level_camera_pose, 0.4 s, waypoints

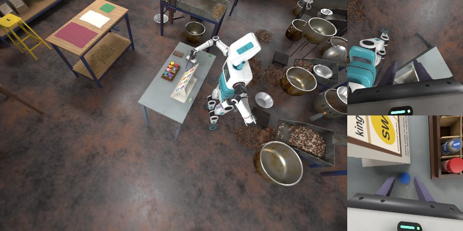R 302 1566 1417, -13 98 -17, -78 0 62, 64. L 532 1258 695, -15 95 25, -85 0 -53, 57. Base. Camera 1615, 6 91 42, 100 -7 0
R576892604487598483422500562064 L633815424485595525415500447057 B500500500

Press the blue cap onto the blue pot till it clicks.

R576893604486598483422500562064 L633815424484595525415500447057
